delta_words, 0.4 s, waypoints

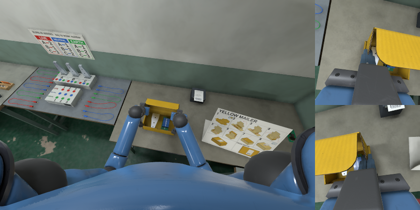R 141 762 378, 12 82 56, 98 0 -20, 5. L -86 759 427, 13 81 57, 98 0 -21, 2. Base. Camera 944, 0 86 52, 100 0 0

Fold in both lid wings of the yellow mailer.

R left 15 down 31 near 28 tipaway 20 cw 7 tipright 2 close 5 L right 2 down 32 near 31 tipaway 19 ccw 8 tipright 6 close 2 B500500500
